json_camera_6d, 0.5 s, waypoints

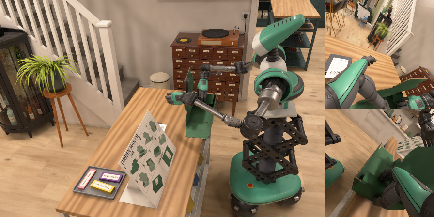R 301 -70 1949, 4 86 50, -23 50 -83, 55, tips 15 14 124, 21 83 125, 4 85 124, -13 80 121, -27 80 109. L 108 -91 1636, 30 -18 94, 95 -7 -31, 96, tips 15 32 111, 21 -124 111, 4 -125 112, -13 -126 109, -29 -120 89. Base. Camera 1884, -6 -83 -55
{"right": {"position": [0.301, -0.070, 1.949], "rotation": [0.971, 0.081, -0.225, -0.235, 0.499, -0.834], "gripper": 0.055, "thumb": [0.015, 0.014, 0.124], "index": [0.021, 0.083, 0.125], "middle": [0.004, 0.085, 0.124], "ring": [-0.013, 0.080, 0.121], "little": [-0.027, 0.080, 0.109]}, "left": {"position": [0.108, -0.091, 1.636], "rotation": [-0.119, -0.981, -0.150, 0.947, -0.067, -0.314], "gripper": 0.096, "thumb": [0.015, 0.032, 0.111], "index": [0.021, -0.124, 0.111], "middle": [0.004, -0.125, 0.112], "ring": [-0.013, -0.126, 0.109], "little": [-0.029, -0.120, 0.089]}, "base": [0.000, 0.000, 0.000]}

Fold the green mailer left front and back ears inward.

{"right": {"position": [0.303, -0.062, 1.959], "rotation": [0.970, 0.071, -0.233, -0.234, 0.527, -0.817], "gripper": 0.040, "thumb": [0.015, 0.019, 0.124], "index": [0.021, 0.078, 0.125], "middle": [0.004, 0.081, 0.125], "ring": [-0.013, 0.080, 0.121], "little": [-0.027, 0.080, 0.109]}, "left": {"position": [0.128, -0.024, 1.613], "rotation": [0.072, -0.984, 0.163, 0.969, 0.030, -0.247], "gripper": 0.096, "thumb": [0.015, 0.037, 0.106], "index": [0.021, -0.129, 0.107], "middle": [0.004, -0.130, 0.108], "ring": [-0.013, -0.131, 0.104], "little": [-0.031, -0.125, 0.083]}, "base": [0.000, 0.000, 0.000]}
